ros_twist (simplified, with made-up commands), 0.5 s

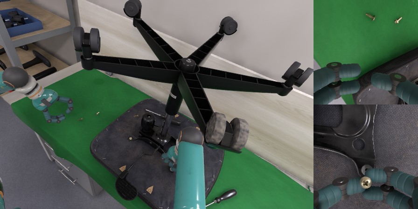R 572 -393 89, 8 6 -100, 14 -99 -5, 0, tips 0 -7 129, 12 7 130, -12 3 129. L 470 94 124, 36 -37 -86, 87 -20 45, 12, tips 0 15 129, 12 -14 130, -12 -14 131. Camera 204 -435 747, 65 30 -69, 54 -83 15

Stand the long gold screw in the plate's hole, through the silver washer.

right_twist: {linear: {x: 0.001, y: 0.003, z: -0.013}, angular: {x: 0.16, y: -0.08, z: -0.01}}
right_gripper: {position: 0.000}
right_thumb: {thumb_x: 0.000, thumb_y: 0.000, thumb_z: 0.000}
right_index: {index_x: 0.000, index_y: 0.000, index_z: 0.000}
right_middle: {middle_x: 0.000, middle_y: 0.000, middle_z: 0.000}
left_twist: {linear: {x: 0.000, y: 0.000, z: 0.000}, angular: {x: 0.00, y: 0.00, z: 0.00}}
left_gripper: {position: 0.012}
left_thumb: {thumb_x: 0.000, thumb_y: 0.000, thumb_z: 0.000}
left_index: {index_x: 0.000, index_y: 0.000, index_z: 0.000}
left_middle: {middle_x: 0.000, middle_y: 0.000, middle_z: 0.000}
